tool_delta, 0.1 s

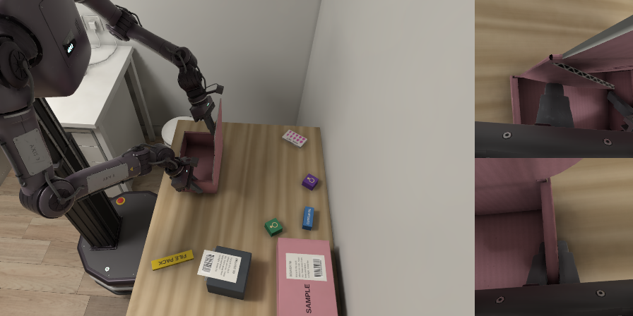R -136 988 649, 50 86 -3, -8 1 -100, 9. L -87 883 831, 36 87 -35, -22 -28 -93, 0. Base. Camera 1014, 0 78 62, 100 0 0

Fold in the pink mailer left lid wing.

R493504510498499500496 L521510514504506502500 B500500500
